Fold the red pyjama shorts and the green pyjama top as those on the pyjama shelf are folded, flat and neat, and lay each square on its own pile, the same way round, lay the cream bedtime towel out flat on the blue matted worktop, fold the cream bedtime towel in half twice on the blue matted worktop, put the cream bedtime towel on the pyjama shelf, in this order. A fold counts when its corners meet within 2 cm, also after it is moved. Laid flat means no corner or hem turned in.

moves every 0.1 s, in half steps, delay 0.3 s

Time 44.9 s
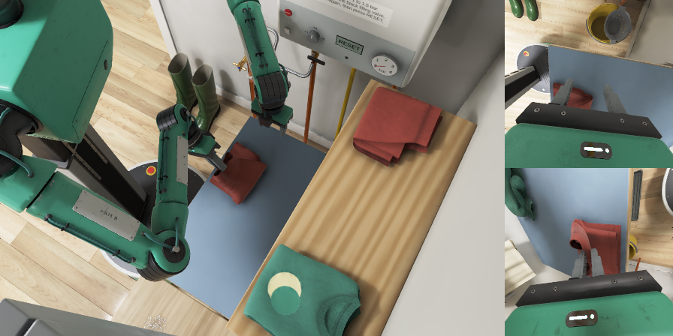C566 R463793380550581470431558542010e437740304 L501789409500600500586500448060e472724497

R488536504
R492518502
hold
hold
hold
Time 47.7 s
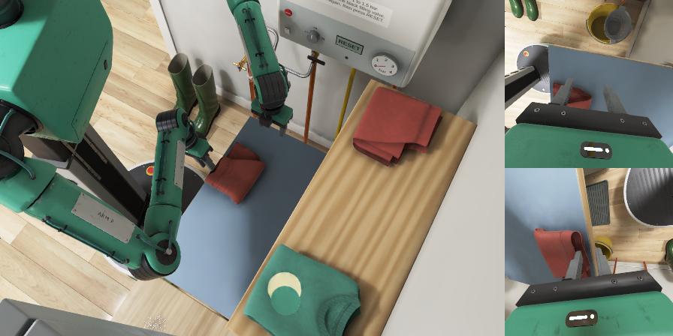C566 R450805387529594482420534549026e429747305 L501789409500600500586500448060e472724497

R483460482511500519500e500482462
R482444477513500520500e500476455
R479432470513500520500e496474450
R477430469511500519500e494474454
R484454480507500512500
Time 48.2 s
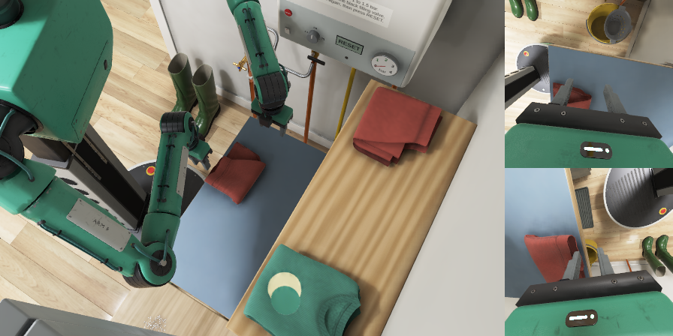C566 R446801387513599492415515551033e428746299 L501789409500600500586500448060e472724497

R493482493502500504503
hold
hold
hold
hold
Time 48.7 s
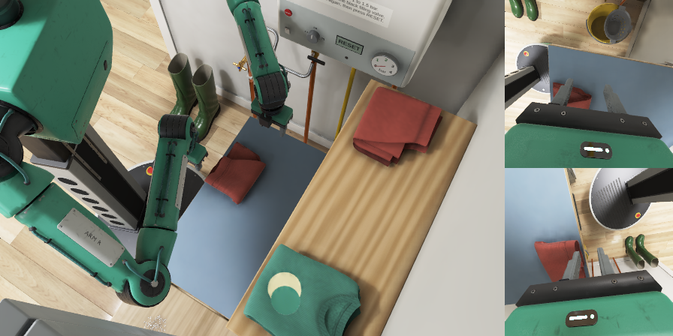C566 R442788381500600501414500551036e427741290 L501789409500600500586500448060e472724497

R484496469 L493498488501500503500
R470490438500500500503 L489500476502502504503
R466488424 L485500467
R470490424 L483500463503502502505
R475494427 L483502463502502504500e513504461
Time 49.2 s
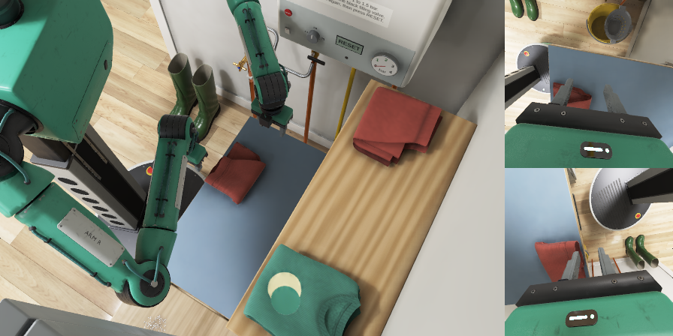C566 R441788379500600500414500552036e425741287 L501789409499600500586501448060e472724496

R480496431 L483504463502502504500e514502459
R486496429 L480504457502502504500
R488498426 L475506451504502505500
R493498422 L470508443504500505500
R498500418 L468508439502500504500
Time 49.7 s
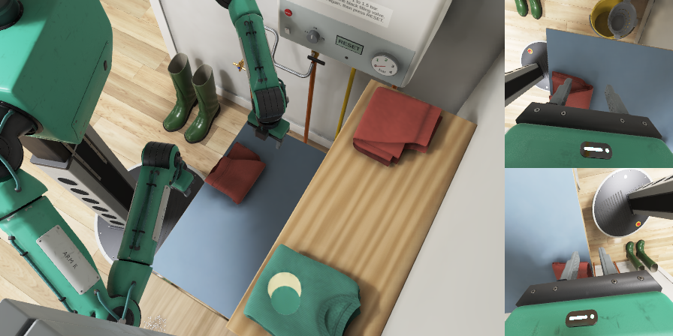C566 R434786357500600501414500552039e410731265 L497791398496600503584505446065e476726485

R504500419 L468510439502500504500
R508498424 L468514442502500504500
R514498430 L471518448501500506500
R518498438 L476522456502500504500
R520498446 L480538468502500504500
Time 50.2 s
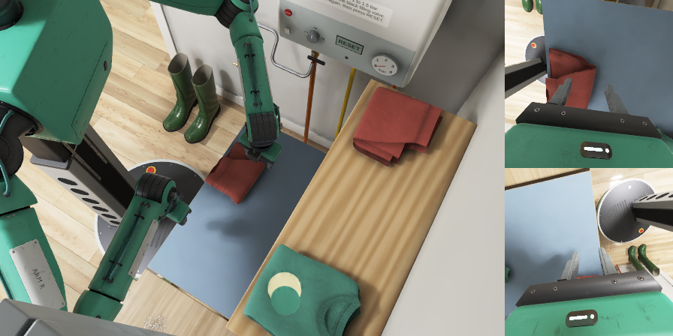C566 R434786338500600501414500552039e397721253 L490793384492599506584510446065e477730472

R521498456 L482550477502500504500
R512498477e500480493 L490534489
R503498495e506492499
hold
L498498503
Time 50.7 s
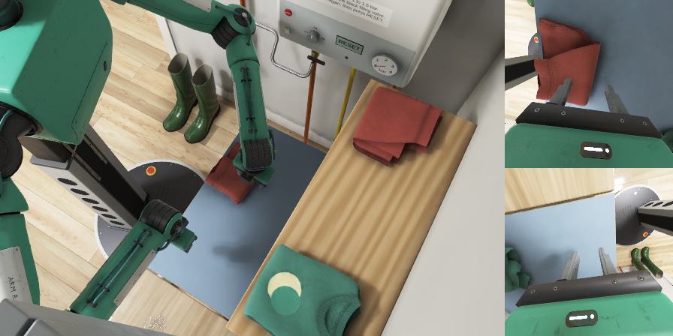C566 R439786322500600501414500552039e388712246 L484802373487599509583515447065e474735459

hold
hold
hold
R500498504
hold
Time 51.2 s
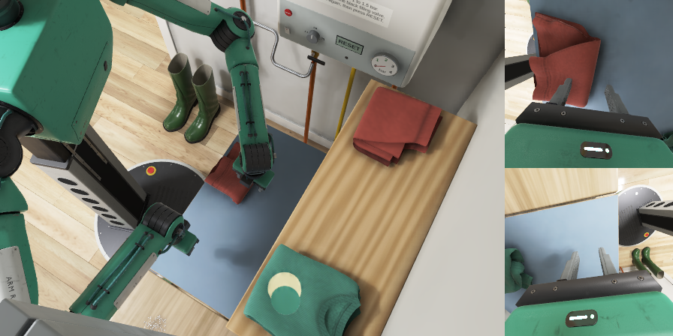C566 R439785321500600501414500552039e388710245 L483803372487599508583515447065e474735458

hold
hold
L498508503
L498518503
L497522505
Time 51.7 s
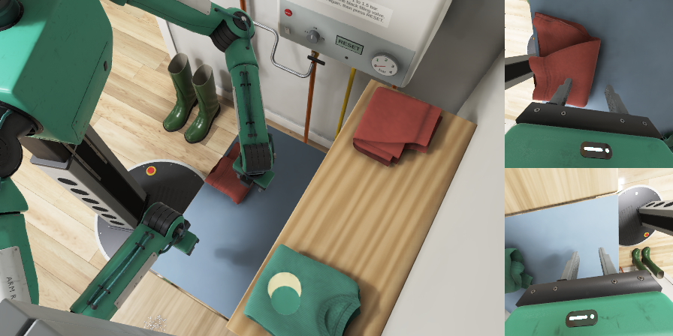C566 R439785321500600501414500552039e389711245 L484804372487599508583515447065e474735458

L498522503
L498522503
L498520503
L498512503
hold
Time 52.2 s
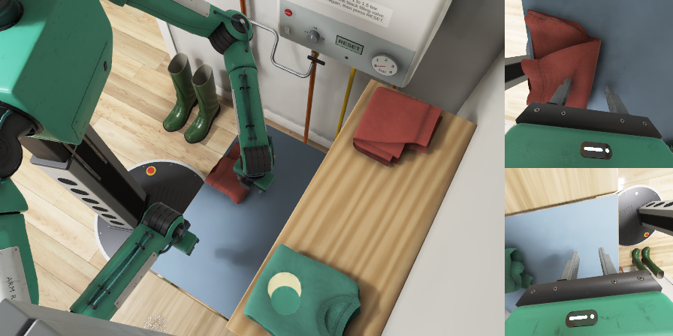C566 R439785321500600501414500552039e389711245 L483809372487599508583515447065e472737458

hold
hold
hold
L494504506502500504494
L491504506504500505488
L488502507505500508500
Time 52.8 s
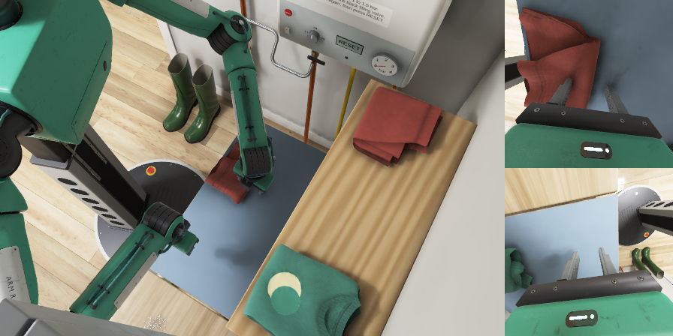C566 R439785321500600501414500552039e389711245 L483810372488599508583515447065e472738457

L487502509505500508493
L486504510505500508500
L487502509505500508494
L486502510505500508500
L490502508506502506494
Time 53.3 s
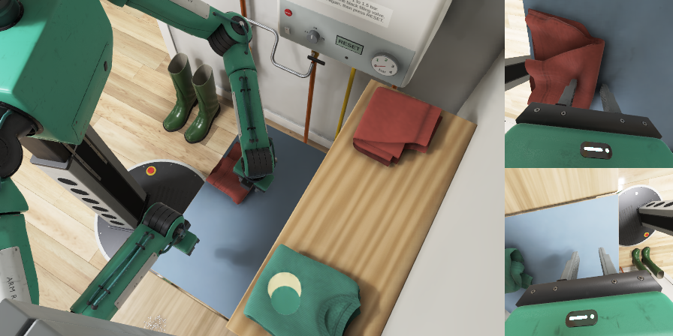C566 R439786321500600501414500552039e389711245 L482810373484598510583519447047e472738457

L490502508506502506500
L491502506505500508492
L490502508505500508500
L493500507504500505494
L491502506504500505500
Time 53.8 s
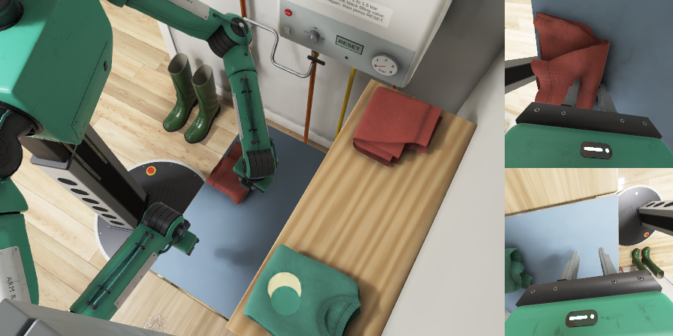C566 R439785321500600501414500552039e389711245 L480810374479597514581526448027e472738456

L494500506503500507493
L494500506503500507500
L495500504504500505494
L495500504
hold
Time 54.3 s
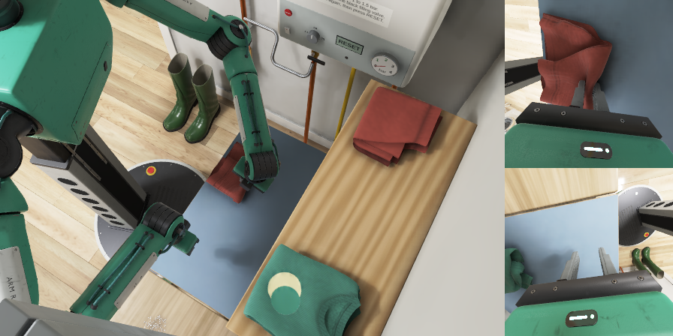C566 R439785321500600501414500552039e389711245 L479811375473595517580532449016e471738454

hold
L495502504499500502494
hold
L494504506500500500495
L494504506500500500495
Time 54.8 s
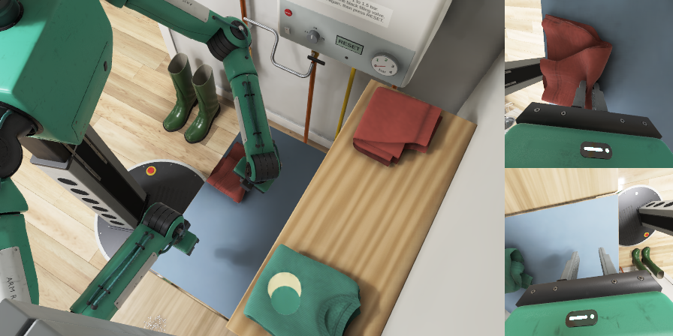C566 R439785321500600501414500552039e389711245 L479810375472594519579534449009e471738453

hold
L495508504
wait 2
L490480508502500501500e507490504
L485452509502500504500e514482511
L487436509
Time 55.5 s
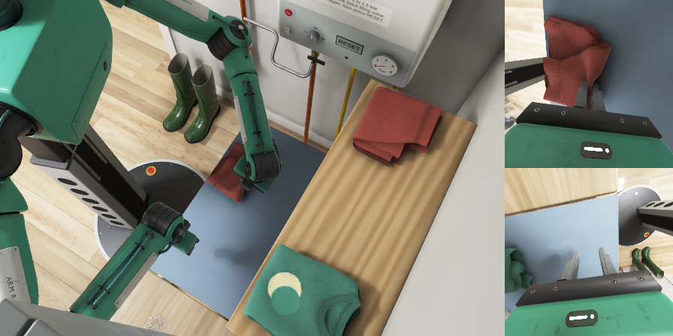C566 R439785321500600501414500552039e389711245 L479810375471594519579534449007e471738453

R498498503 L488432507502498504500
L488432507502494504500
L490430505501490503500
L490432505500486500500e516476515
L491436506500486500500e525460516
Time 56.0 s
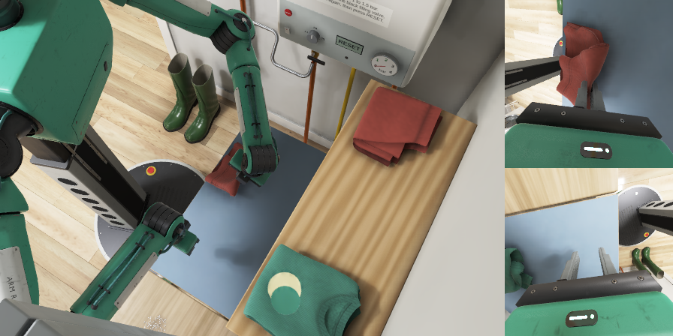C566 R439785321500600501414500552039e389711245 L476796377469593520579537451007e475734457

L492444505500486500500e523462512
L493452503500486500500
L496462500500480500500
L498466499500472500500
L499472497500468500500
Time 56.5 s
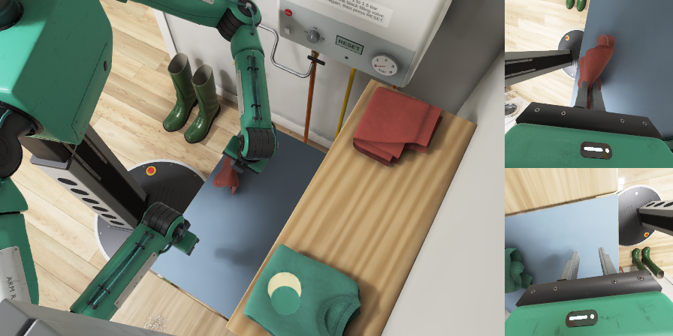C566 R439785321500600501414500552039e389711245 L474781378467593517584537459007e479727461

L502474497499468497500
L503476495499470497500
L506478494499470497500
L507480493501468498500
L508482491501468498500
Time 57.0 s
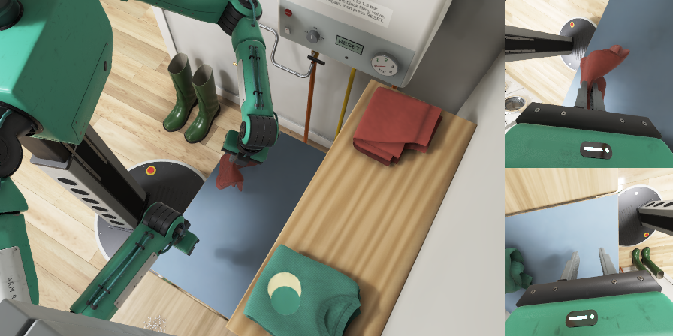C566 R439785321500600501414500552039e389711245 L474773377464593508591536481007e479726464

L511484490499468497500
L514488490499468497500
L515492488498468499500
L515494488498470499500
L509496494501482498500
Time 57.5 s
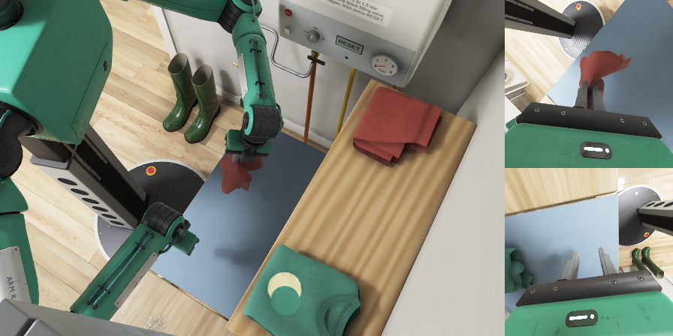C566 R439786321500600501414500552039e389711245 L477768374465594498593535508007e479727466

L503496499
hold
L498498503498500499500
L498498503
hold
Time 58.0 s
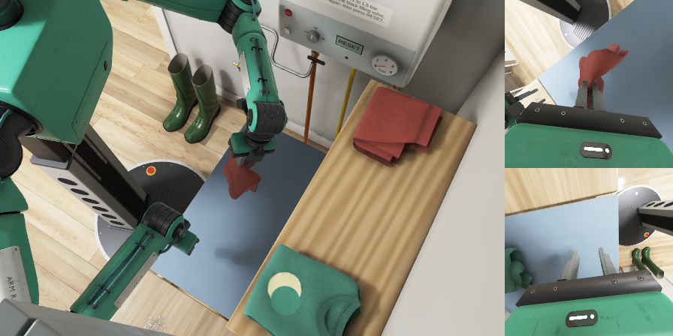C566 R439786321500600501414500552039e389711245 L480767371467594491590534526007e479727467

hold
hold
hold
hold
hold
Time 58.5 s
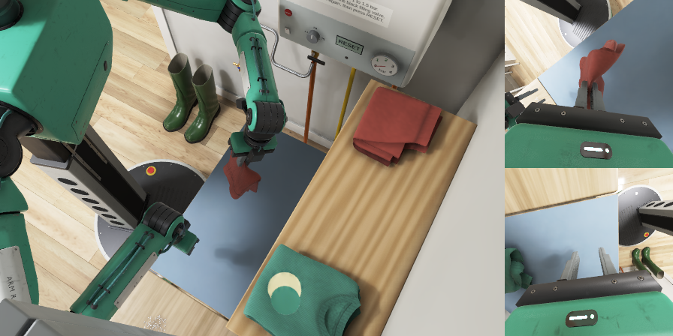C566 R439785321500600501414500552039e389711245 L480767371467594491591534526007e479727467

hold
hold
hold
hold
hold
